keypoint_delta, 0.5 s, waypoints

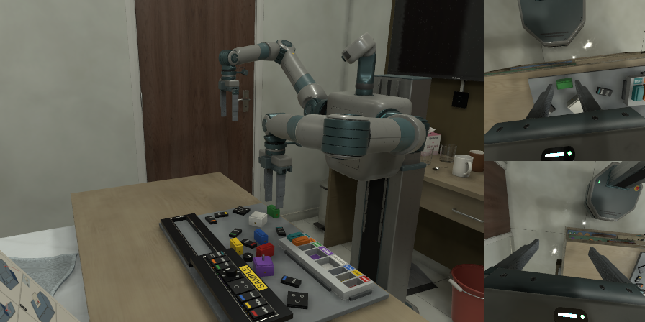R -57 290 1709, 0 100 0, 40 0 -92, 128. L 108 478 1154, 0 100 1, 47 1 -88, 56. Base. Camera 545, 0 28 96, 100 -1 0

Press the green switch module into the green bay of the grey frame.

R500500500500500501500500500 L499518500501500499501500499 B500499500
